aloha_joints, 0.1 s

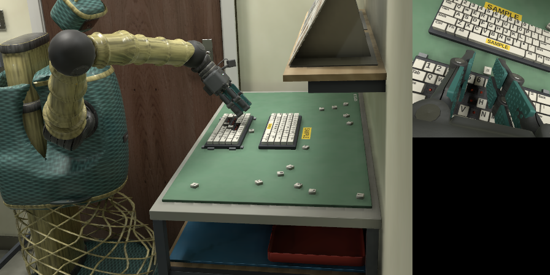R joints 151 47 50 130 -95 -65 82, 656 -187 89, 64 -4 -76, -6 -100 0, 30. Torso joints 359. Base. Camera 804 -1936 600, -14 93 -33, 99 13 -7
[2.635, 0.829, 0.870, 2.267, -1.661, -1.129, 1.423, 0.26, 0.359, 0.000, 0.000, 0.000]

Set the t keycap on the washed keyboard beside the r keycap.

[2.628, 0.837, 0.864, 2.257, -1.668, -1.115, 1.398, 0.26, 0.359, 0.000, 0.000, 0.000]
